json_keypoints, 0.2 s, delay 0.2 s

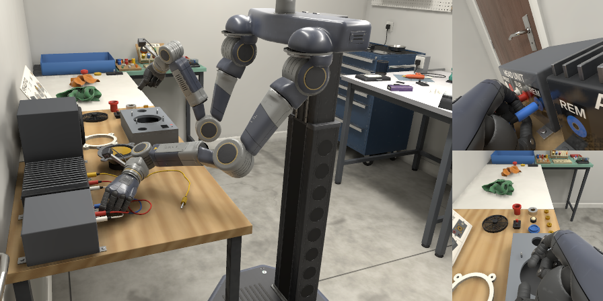R 395 -429 220, 54 -20 -82, -34 -94 0, 12, tips 18 28 107, 17 66 108, 6 44 74, -10 40 66, -21 39 60. L 635 121 8, 54 27 -80, -31 -82 -48, 0, tips 16 -43 105, 19 -50 108, 6 -44 59, -10 -43 56, -22 -42 51. Base. Camera 732 1141 613, -38 -84 -38, -91 40 3
{"right": {"points": [329.4, -405.4, 318.3, 400.1, -413.9, 220.4, 389.2, -444.2, 220.5], "thumb": [17.7, 27.8, 106.7], "index": [17.3, 66.0, 107.8], "middle": [6.3, 43.9, 73.9], "ring": [-9.7, 40.0, 65.9], "little": [-21.5, 38.7, 59.9]}, "left": {"points": [570.4, 89.2, 103.3, 632.2, 113.1, 2.8, 638.4, 129.5, 12.5], "thumb": [16.4, -42.6, 105.5], "index": [19.5, -49.7, 107.6], "middle": [5.9, -44.3, 59.4], "ring": [-9.8, -42.9, 55.7], "little": [-22.0, -42.2, 51.0]}, "base": [0.0, 0.0, 0.000]}

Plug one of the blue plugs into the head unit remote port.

{"right": {"points": [329.9, -405.2, 318.3, 400.5, -413.5, 220.3, 389.5, -444.2, 220.4], "thumb": [17.6, 27.7, 106.2], "index": [17.4, 65.8, 107.7], "middle": [6.3, 44.0, 74.1], "ring": [-9.8, 39.9, 66.0], "little": [-21.0, 39.2, 59.5]}, "left": {"points": [584.4, 83.2, 103.9, 646.1, 116.8, 6.1, 652.4, 132.0, 17.3], "thumb": [22.8, -67.9, 83.5], "index": [26.6, -24.3, 82.9], "middle": [6.5, -44.8, 63.0], "ring": [-10.0, -42.4, 56.1], "little": [-21.4, -41.4, 51.8]}, "base": [-0.2, 0.0, 0.000]}
